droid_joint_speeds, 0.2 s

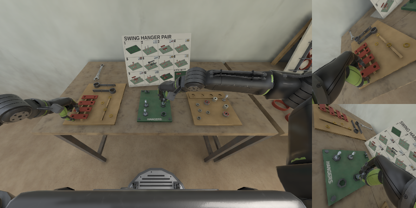R joints 95 40 -99 115 65 -49 40, 470 -41 56, 7 4 -100, 70 71 8, 0, tips 15 39 124, 24 53 125, 6 54 126, -10 43 57, -22 42 52. L joints 70 99 -78 127 64 -50 40, 389 401 36, 3 1 -100, -100 0 -3, 21, tips 15 -21 124, 15 -72 126, 6 -43 75, -10 -40 66, -22 -39 60. Torso joints 328. Base. Head 0 50. Camera 99 2 463, 64 0 -77, 0 -100 0

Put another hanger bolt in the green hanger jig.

[-0.02, -0.03, 0.00, -0.01, -0.03, 0.00, 0.03, 1.00, -0.004, -0.018, 0.001, 0.000, 0.000, 0.000, 0.000, 0.005, 0.001, 0.000, 0.000, 0.000, 0.000, 0.000, 0.000, 0.00, 0.00, 0.00, 0.00, 0.00, 0.01, 0.00, 0.78, 0.000, 0.000, 0.000, 0.000, 0.000, 0.000, 0.000, 0.000, 0.000, 0.000, 0.000, 0.000, 0.000, 0.000, 0.000, 0.000, 0.000, 0.000, 0.00, 0.00, 0.00]
